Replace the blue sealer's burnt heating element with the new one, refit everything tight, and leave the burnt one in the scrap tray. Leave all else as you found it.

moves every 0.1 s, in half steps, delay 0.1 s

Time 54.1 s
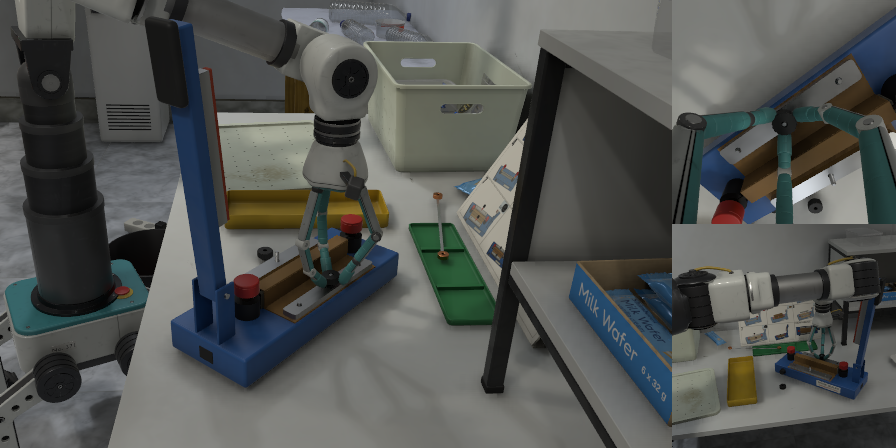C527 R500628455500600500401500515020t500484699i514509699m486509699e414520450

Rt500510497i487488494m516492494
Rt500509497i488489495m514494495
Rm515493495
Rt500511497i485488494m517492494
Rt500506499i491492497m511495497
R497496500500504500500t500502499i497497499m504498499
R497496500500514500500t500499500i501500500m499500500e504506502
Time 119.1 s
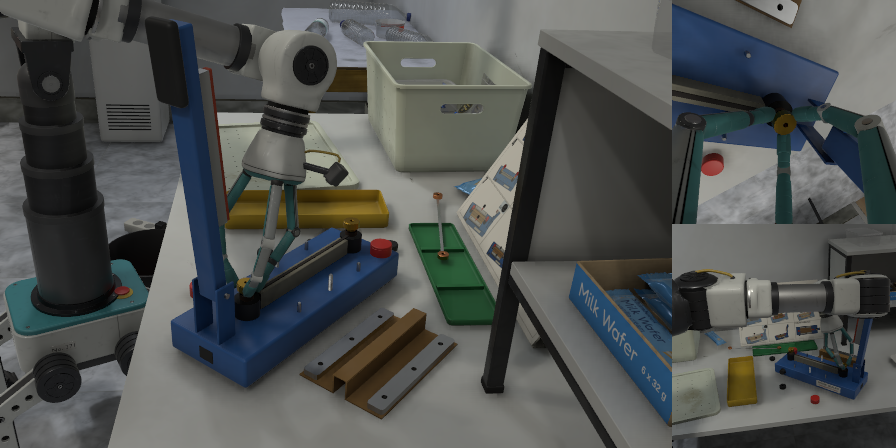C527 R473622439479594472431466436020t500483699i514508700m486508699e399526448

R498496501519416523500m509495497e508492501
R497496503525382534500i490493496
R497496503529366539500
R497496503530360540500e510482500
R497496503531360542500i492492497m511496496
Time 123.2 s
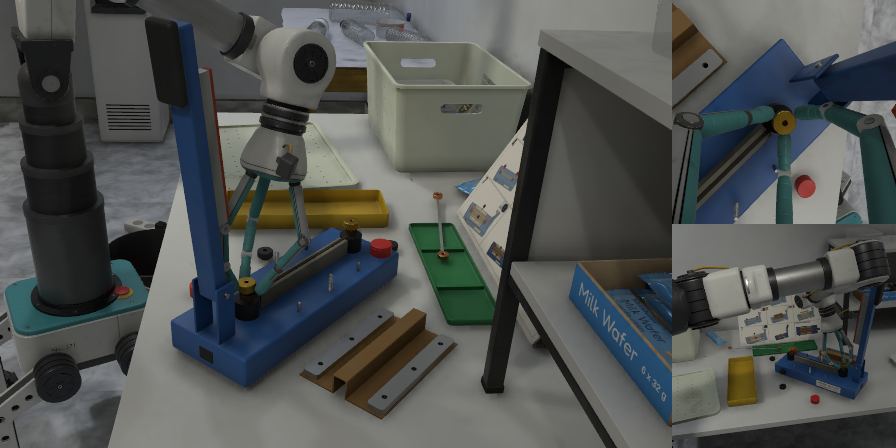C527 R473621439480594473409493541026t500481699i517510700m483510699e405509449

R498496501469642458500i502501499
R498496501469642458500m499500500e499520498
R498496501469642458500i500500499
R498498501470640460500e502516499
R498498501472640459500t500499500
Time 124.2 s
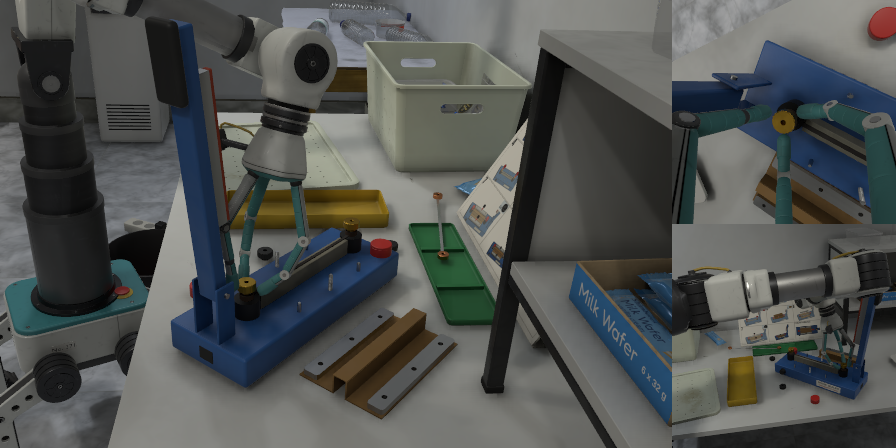C527 R473621439479594472573533560031t500478699i519511699m482510699e403514448

R498496501470642457500e496520498
R498498501470642460500
R498498501470642460500e496524498
R498498501470642460500
R497498503469640458500
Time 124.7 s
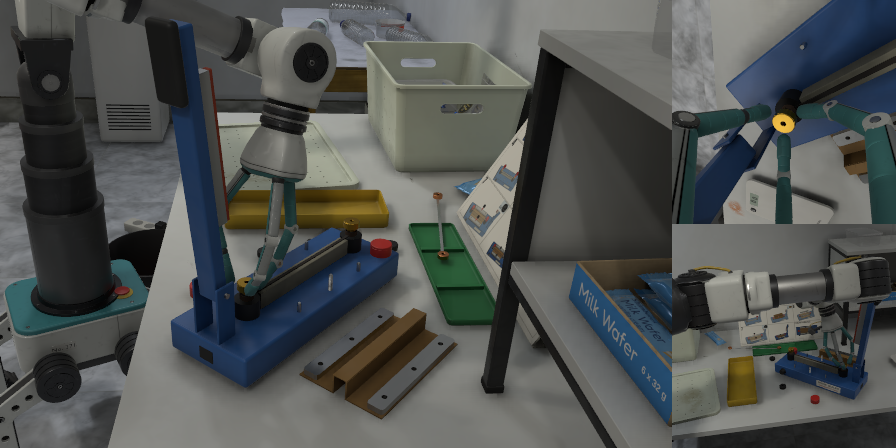C527 R473621439479594473594511467031t500478699i519511699m482510699e402518448

R498496501469640458500e494520499
R497496503469640458500
R498496501470642457500e498526501
R498498501470642457500
R498500501470642457500e501524502
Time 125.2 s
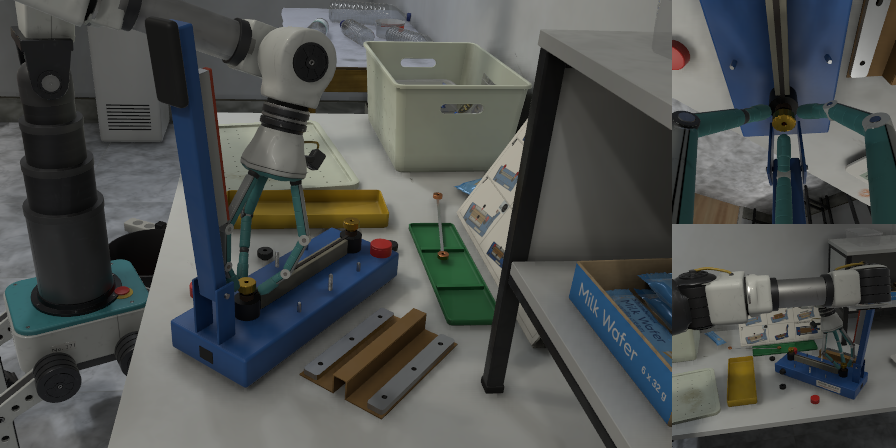C527 R473621439480594473526478406031t500478699i519511699m482510699e401521448

R498500501469642458500
R497502503471634461500e497526500
R498500501479598471500
R498500501488558482500
hold
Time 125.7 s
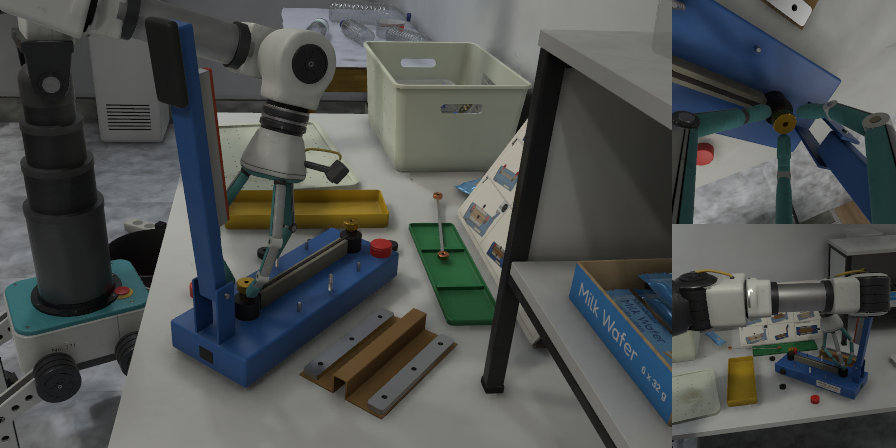C527 R473622439480594473437466430031t500478699i519511699m482510699e399526448

R497498503499508498500
hold
hold
hold
Rt500504500i496498500m504498500
hold
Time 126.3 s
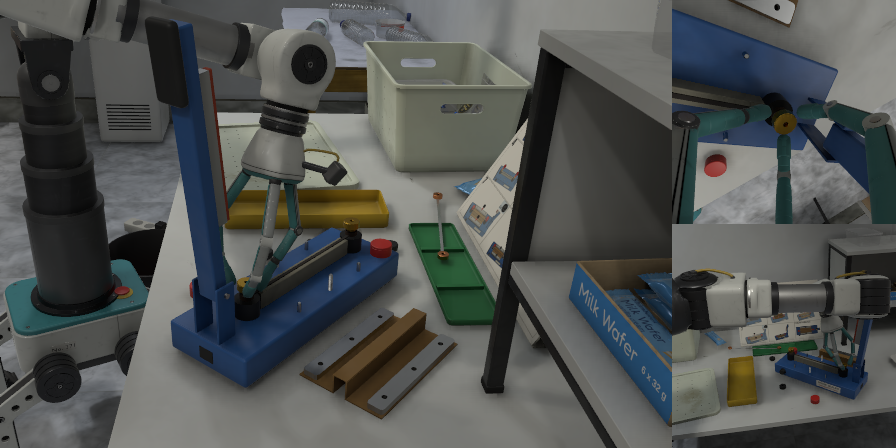C527 R473622439480594473429467438031t500478699i519511699m482510699e399526448

Rt500504500i496498500m504498500
Rt500504500i496497500m504498500
Rt500499500m504498500
Rt500502499i497498499m503498499
R498498501t500507498i492495497m508495497
Rt500511496i487492494m513492494
R498498501505476506500i486492495m514493495
R498496501512436518500t500510497i487492495
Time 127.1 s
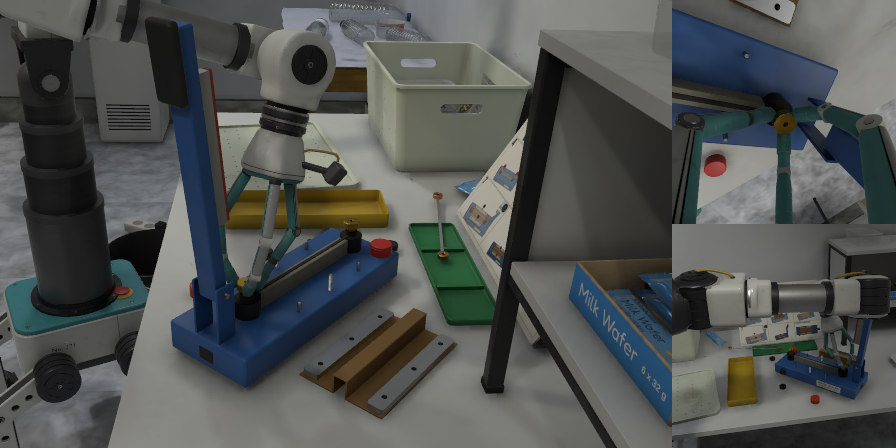C527 R472622439480594473429467438019t500483699i514508699m487507699e399526448

R498496501521396529500e514486501
R498496501527372537500
R498496501530362540500
R498496501530360540500e513480500
R498496501530358540500
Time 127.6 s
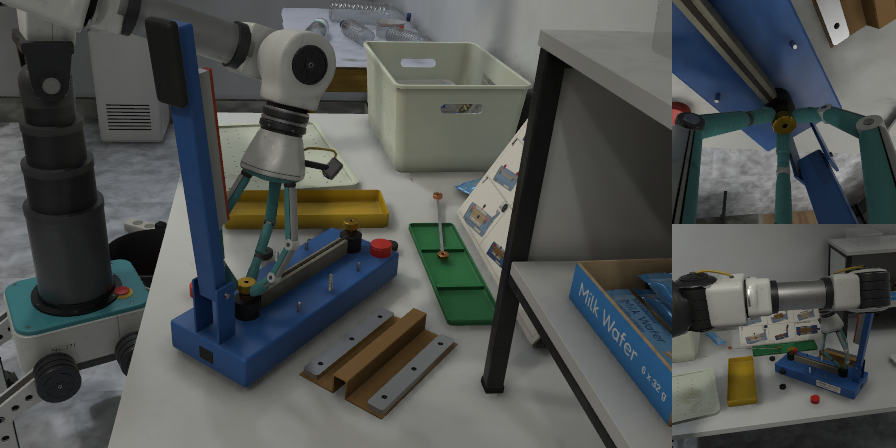C527 R473622439480594473495471404019t500483699i513509699m486507700e400523448

R498496501528358541500i490492496m516494494e517486502
R498496501530356543500
R498496501530358543500e511488501
R498496501530358543500
R497496503531358542500e514488501
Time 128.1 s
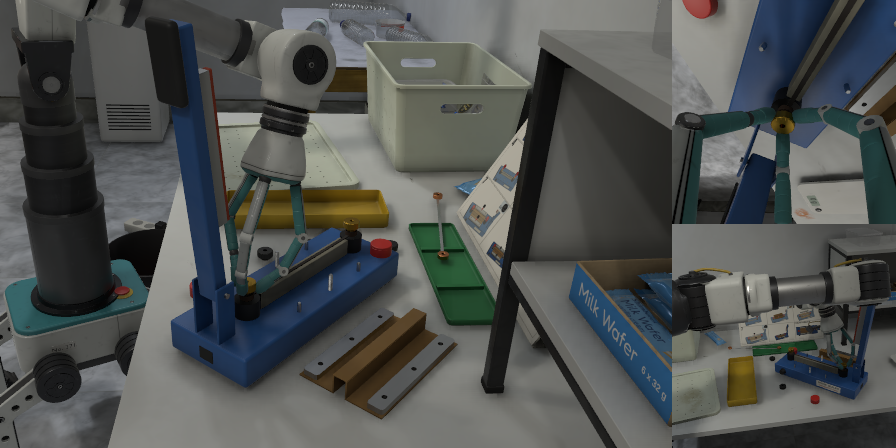C527 R473622439480594473581500441019t500484699i512509698m486507700e401519448

R497498503530358543500i491491497m517495493
R497498503530358543500e515488503
R498498501530358543500m516496494
R497498503530356543500e515490503
R497498503530356543500
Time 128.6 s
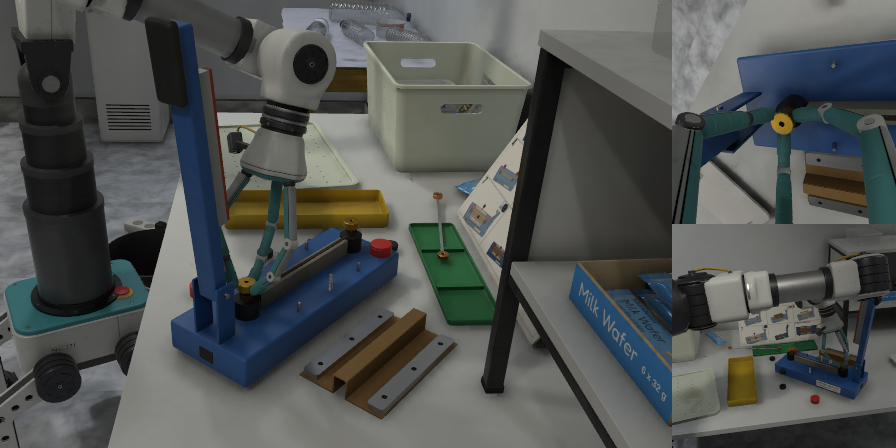C527 R473622439480594473590529534019t500483699i514508698m487508699e403516448

R497498503531356542500e508490501
R496498501531358542500
R496496501530358543500i488492496m513494496
R496496501528358541500e515490503
R497496503528358541500
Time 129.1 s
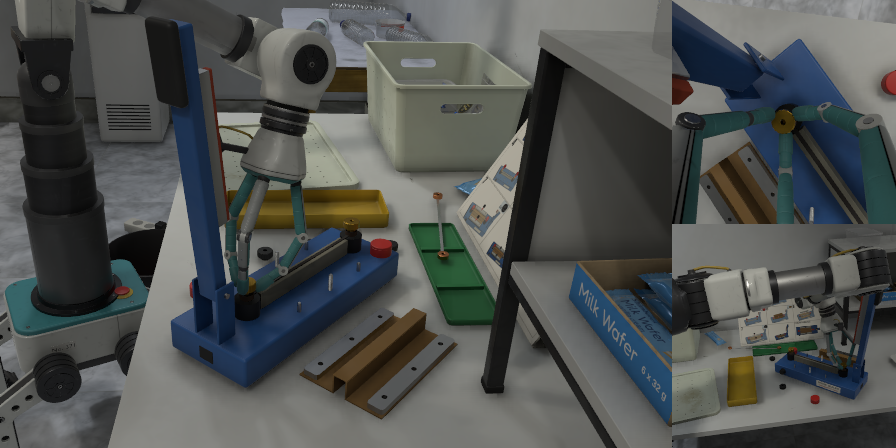C527 R473622439480594473513530595019t500483699i514508699m488509698e404513449

R497498500528358541500i487493495m512493496e513494503
R497498500530358543500
R497498500530356543500e513494503
R497498500530356543500
R497498500531358542500
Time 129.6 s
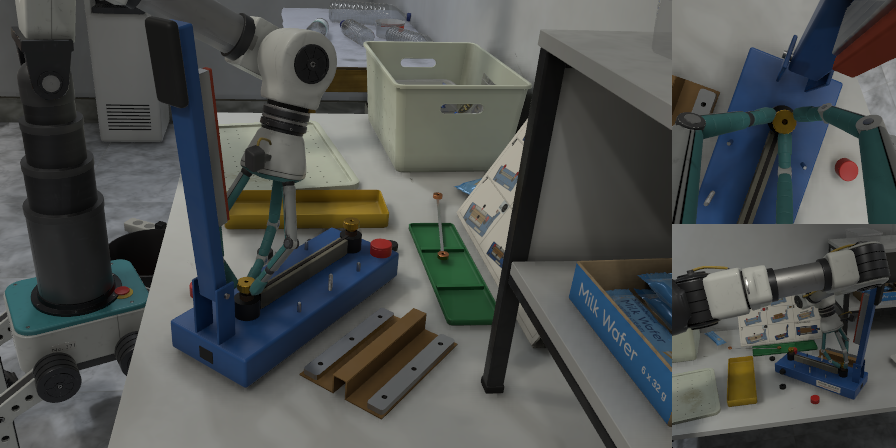C527 R473622439480594473424502565019t500484698i514509700m487508698e405510449

R497498500530358540500e513494503
R498498501525380534500
R498496501516420523500
Rt500508498i488489495m514494496
hold
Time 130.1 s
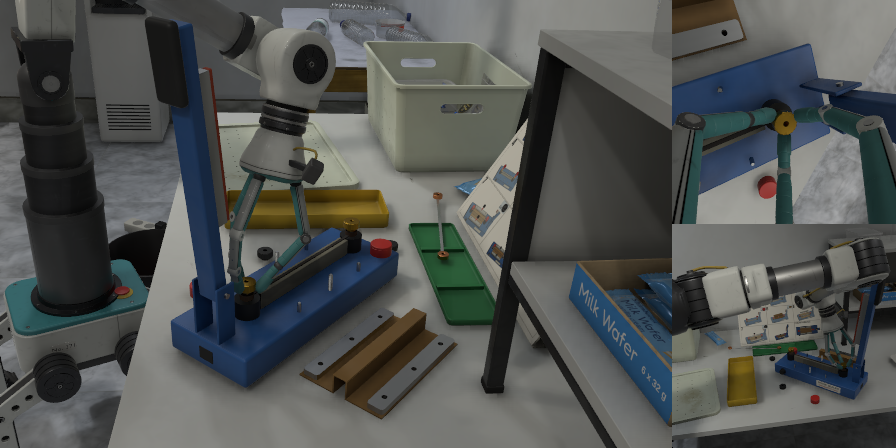C527 R473622439480594473403476489019t500484698i513510700m486508699e406508449

hold
hold
R498498501499504498500t500506498i490492496m511496496
R498498501496514495500t500502500i497497499m504498499
R498496501489550486500t500499500i501500500m499500500
R497496500481588474500t500498500i501501500m499500500e502512499
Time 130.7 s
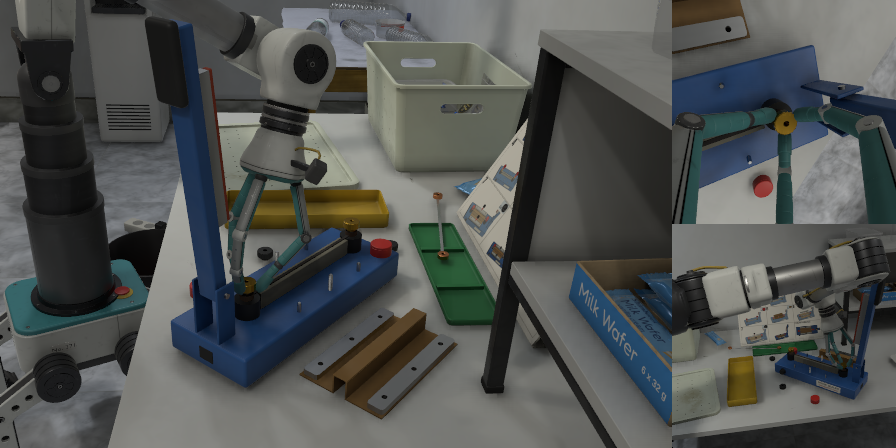C527 R473622439480594473404476488020t500484698i514510700m486509699e406508449

R498494501475620466500t500498500i501501500m498501500
R498494501471634461500t500498500i501502500m498501500e497520497
R498494501470640460500i502501500
R498496501470640460500i503501499m498501499
R496496501470642460500t500499501m498501500e499516498
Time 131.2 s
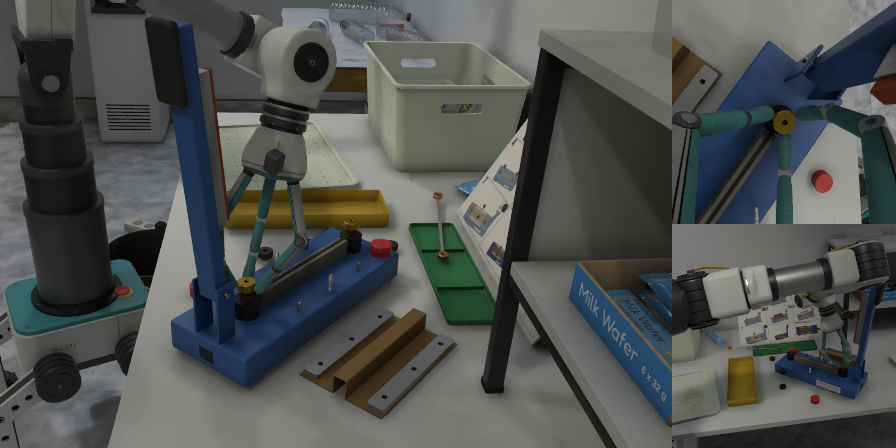C527 R473621439480594473418499558026t500481698i517511700m483510700e405510449

R497496503469642458500t500498501i501500500
R498498501469642458500
R498498501469640458500i500499500e502516499
R498498501470640460500t500499500
R498498501472642459500e499520498
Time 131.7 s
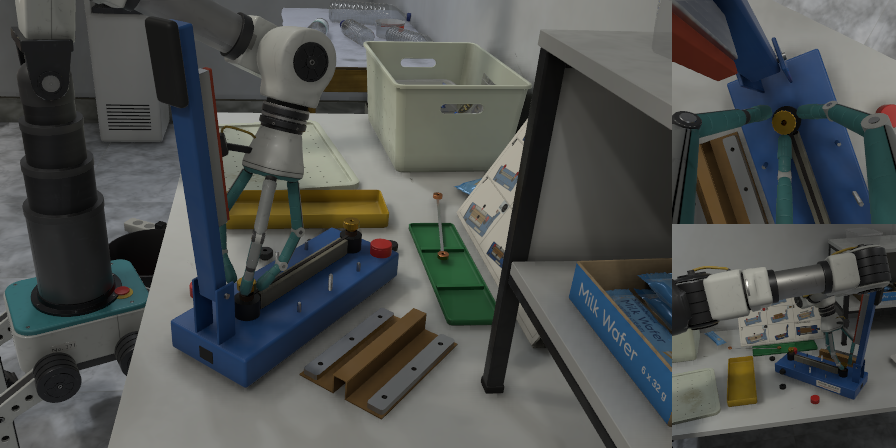C527 R473621439480594472503529596030t500479699i519511700m482511700e404512449

R498496501470642457500
R498496501469642458500e499520498
R496496501469642458500
R497496503470642457500e496520498
R498498501470642457500
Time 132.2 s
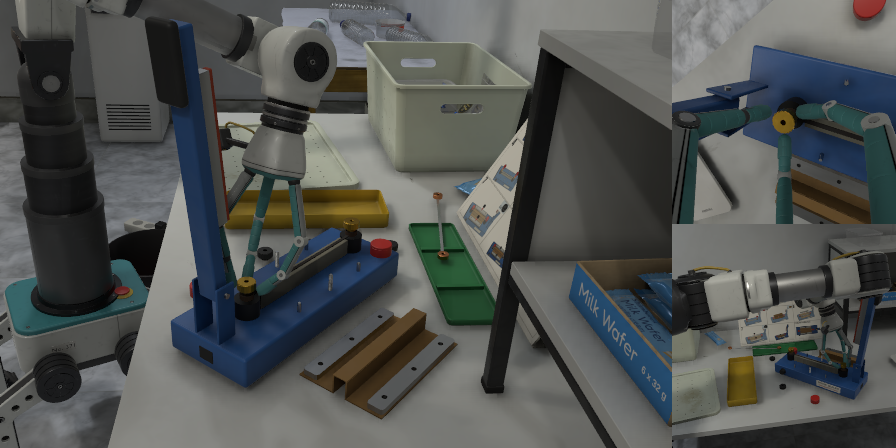C527 R473621439480594472585531543030t500478699i519511699m482511700e403515448

R498498501472642459500e500520500
R498498501470642460500
R498498501470642460500e503522500
R498496501469642458500
R498496501469640458500e493524498
